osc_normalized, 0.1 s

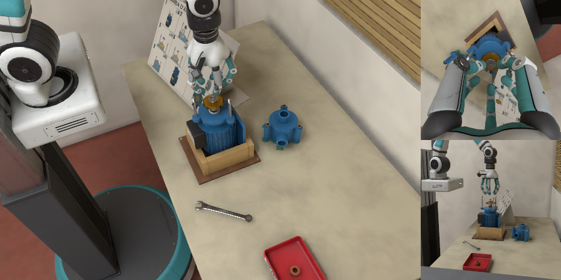R 449 -93 298, 0 0 -100, -1 100 0, 44, tips 0 -29 147, 30 -10 147, 17 24 147, -18 26 146, -29 -10 147. Base. Camera 230 -786 973, 17 60 -78, 93 -37 -8

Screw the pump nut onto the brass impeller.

[-0.001, 0.000, 0.009, -0.001, 0.002, 0.320, 0.70, 0.000, 0.021, 0.000, -0.020, 0.006, 0.001, -0.013, -0.018, 0.001, 0.013, -0.022, 0.000, 0.020, 0.006, 0.001, 0.000, 0.000, 0.000]
